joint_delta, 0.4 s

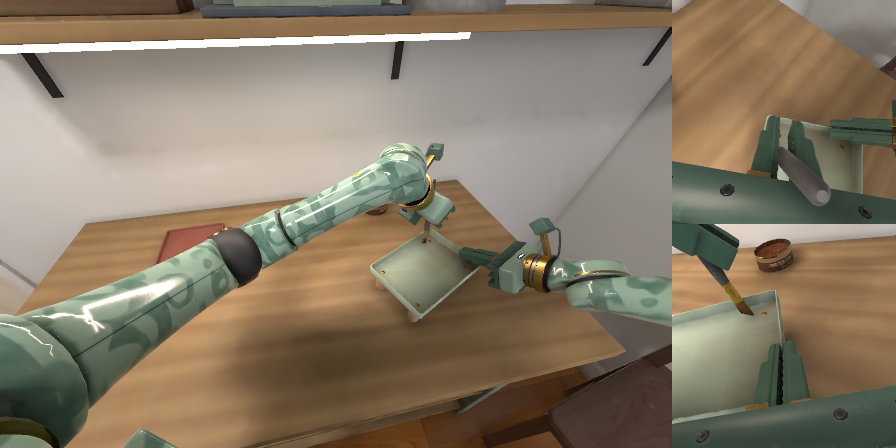R joints 103 43 -127 91 44 12 -142, 620 -131 64, 50 73 -47, 82 -57 -1, 2. L joints 70 8 -53 84 64 -88 -133, 641 -40 132, 53 -40 -74, -58 -81 3, 10. Torso joints 257. Base. Head 19 43. Camera 178 27 497, 69 24 -68, 32 -95 0

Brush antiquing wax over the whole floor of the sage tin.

R504497492498498505504498 L498427449520450442613490 B500500500
